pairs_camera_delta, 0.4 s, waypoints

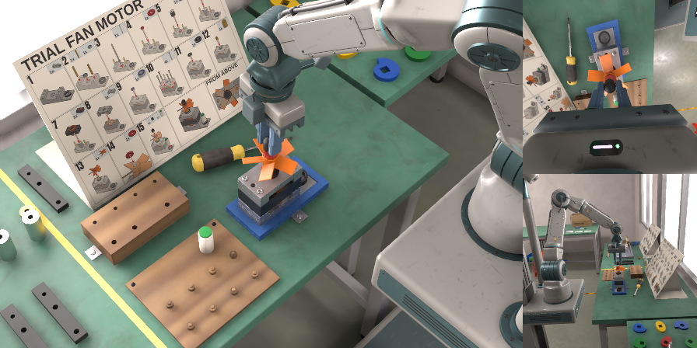R 13 -53 1237, -2 63 77, 58 64 -50, 21. Base. Camera 1117, 0 -62 -78

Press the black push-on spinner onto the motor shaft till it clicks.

position x=+1 y=+7 z=+8 rotation rx=-0.1 ry=-0.1 rz=+0.1 grip=-21 | base forward=+0 left=+0 turn_left=+0.0
